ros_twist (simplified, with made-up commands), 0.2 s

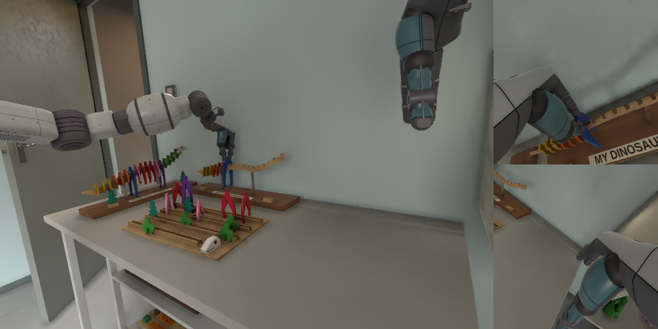R 518 -620 327, 0 0 -100, 100 0 0, 119, tips 21 -14 152, 30 130 154, 6 130 155. L 987 39 175, 1 -1 -100, -100 1 -1, 1, tips 21 -41 153, 24 -70 155, 8 -56 79. Base. Camera 90 -601 338, 84 51 -18, 51 -86 -6

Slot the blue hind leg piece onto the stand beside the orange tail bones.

right_twist: {linear: {x: 0.000, y: 0.000, z: 0.000}, angular: {x: 0.00, y: 0.00, z: 0.00}}
right_gripper: {position: 0.119}
right_thumb: {thumb_x: 0.000, thumb_y: 0.000, thumb_z: 0.000}
right_index: {index_x: 0.000, index_y: 0.000, index_z: 0.000}
right_middle: {middle_x: 0.000, middle_y: 0.000, middle_z: 0.000}
left_twist: {linear: {x: -0.004, y: -0.002, z: -0.058}, angular: {x: 0.00, y: 0.00, z: 0.00}}
left_gripper: {position: 0.000}
left_thumb: {thumb_x: 0.000, thumb_y: 0.000, thumb_z: 0.000}
left_index: {index_x: 0.000, index_y: 0.000, index_z: 0.000}
left_middle: {middle_x: 0.000, middle_y: 0.000, middle_z: 0.000}
cmd_vel: {linear: {x: 0.000, y: 0.000}, angular: {z: 0.00}}
